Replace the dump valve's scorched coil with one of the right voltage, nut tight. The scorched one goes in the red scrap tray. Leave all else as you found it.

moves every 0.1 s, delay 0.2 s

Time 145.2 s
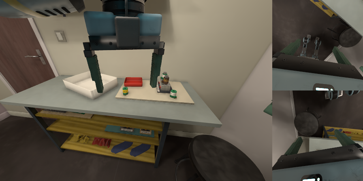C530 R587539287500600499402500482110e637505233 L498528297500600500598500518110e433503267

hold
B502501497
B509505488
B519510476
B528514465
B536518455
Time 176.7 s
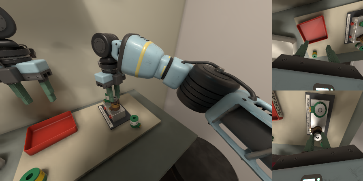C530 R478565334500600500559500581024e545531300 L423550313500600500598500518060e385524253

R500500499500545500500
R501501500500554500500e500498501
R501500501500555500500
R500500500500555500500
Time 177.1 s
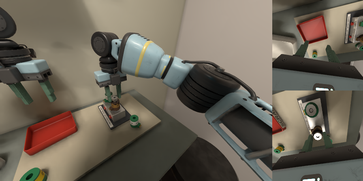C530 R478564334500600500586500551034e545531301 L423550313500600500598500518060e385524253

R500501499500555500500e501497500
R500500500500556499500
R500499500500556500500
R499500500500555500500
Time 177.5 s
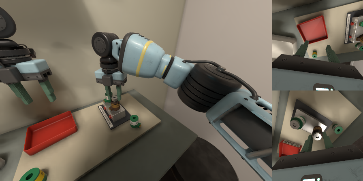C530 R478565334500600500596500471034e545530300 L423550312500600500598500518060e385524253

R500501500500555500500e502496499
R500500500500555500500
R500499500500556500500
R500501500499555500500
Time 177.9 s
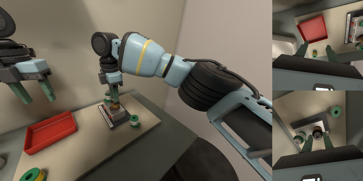C530 R478565334500600500543500410034e545529300 L423549312500600500598500518060e385524253

R500501500500555500500e500498500
R500500500500556500500
R500499500500556500500e500496499
R500501500500555500500
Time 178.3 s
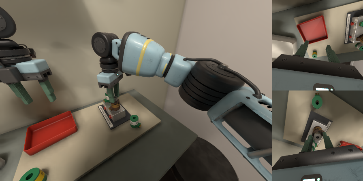C530 R478565334500600500462500407034e545529300 L423550313500600500598500518060e385524253

R500500500500554500500
R500500500500555500500e500497499
R500500500500555500500
R500500500500556500500e500496499
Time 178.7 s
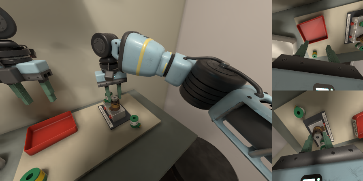C530 R478565334500600500406500466034e545528300 L423550313500600500598500518060e385525253

R500500500500555500500
R500500500500556500500
R500501500500555500500e502495498
R500501500500555500500
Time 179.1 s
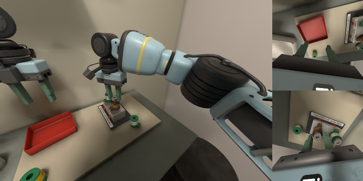C530 R478565334500600500411500546034e545526299 L423550313500600500598500518060e385524253

R500499500500554500500
R500500499500547500500
R500500500500537500500
R500500500500524500500
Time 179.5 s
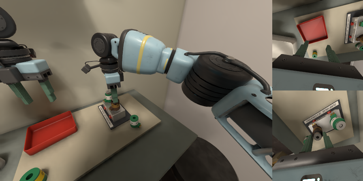C530 R478565334500600500474500596034e545525299 L423550313500600500598500518060e385524253

R500500500500512500483e500496499
R500500500501501500500
R500500500501491500500
R500500500500473500500
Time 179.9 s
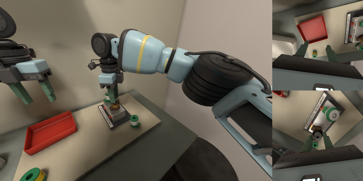C530 R478565334500600500513500599032e546524299 L423550313500600500598500518060e385524253

R500500500500457500500
R500500500500450500491
R500500500500448500500e500500500
R500500500500447500500
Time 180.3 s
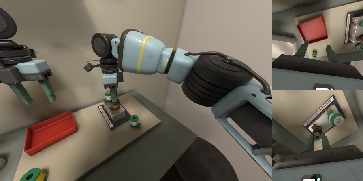C530 R478565334500600500476500597024e546525299 L423550313500600500598500518060e384525253

R500500500500448500500
R500500500500448500500
R500499499500448500500
R500499499500448500500e500499500
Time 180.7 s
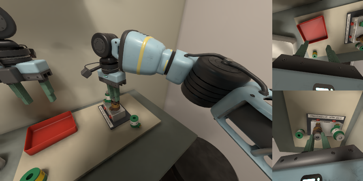C530 R478565334500600500414500552024e546526299 L423550313500600500598500518060e385524253

R500499499500448500500
R500499499500448500500
R500499499500448500500
R500499499500448500500e500500500
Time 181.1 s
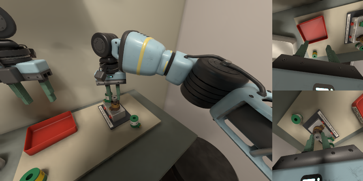C530 R478565334500600500403500476024e546527300 L423550313500600500598500518060e385524253

R500499499500448500500
R500499499500448500500
R500499500500448500500
R500499500500448500500e499501500
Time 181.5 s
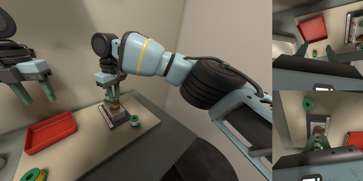C530 R478565334500600500448500415024e546528300 L423550313500600500598500518060e385524253

R500499500500448500500
R501499500500448500500
R501499500500448500500e500499500
R501498500500448500500
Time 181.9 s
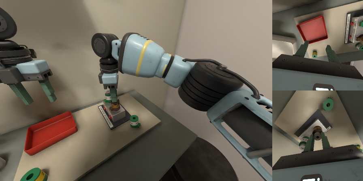C530 R478565334500600500523500403024e545530300 L423550313500600500598500518060e384525253

R500498500500448500500
R500498500500447500500
R500498500500448500500e500499499
R501498500500448500500
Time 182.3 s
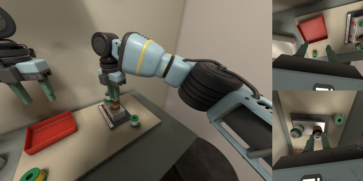C530 R478565334500600500585500447024e545530300 L423550313500600500598500518060e385524253

R501498500500448500500
R500498500500448500500
R500498500500449500500e500499499
R500498500500456500500
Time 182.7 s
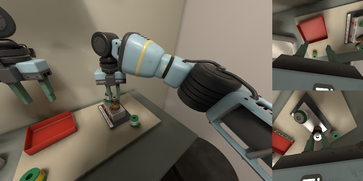C530 R478564334500600500597500523024e545530300 L423549312500600500598500518060e385524253

R500498500500466500500
R500498500500480500500
hold
hold
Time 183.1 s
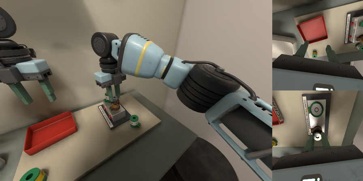C530 R478565334500600500564500577024e545531300 L423550313500600500598500518060e385524253

hold
R500500500
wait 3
R500499500500504500511
R500498500500511500500
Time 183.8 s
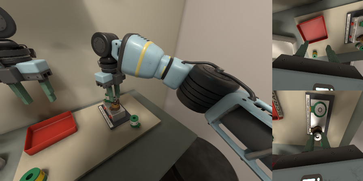C530 R478565334500600500559500581024e545531301 L423550313500600500598500518060e385524253

R500498500500528500500
R500500500500546500500
R500501500500554500500e500497500
R500501500500555500500
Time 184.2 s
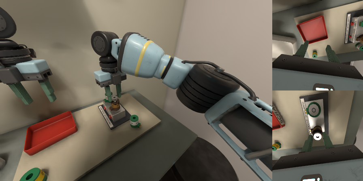C530 R478564334500600500580500559035e544531300 L423550313500600500598500518060e385524253

R500500500500555500500
R500501500500555500500
R500500500500555500500e500498500
R500500500500555500500
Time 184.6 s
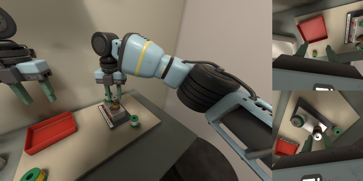C530 R478564334500600500598500481035e545531301 L423550313500600500598500518060e384525253

R500500500500556500500
R500501499499555500500e500499500
R500500500500555500500
R500499500500555500500e502496499
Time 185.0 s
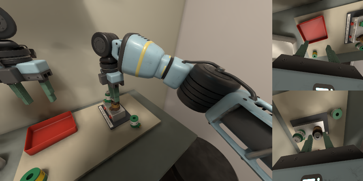C530 R478565334500600500552500414035e545531301 L423550313500600500598500518060e384525253

R500500500500555500500
R500500500500555500500
R500500500500556500500e499498500
R500500500500555500500
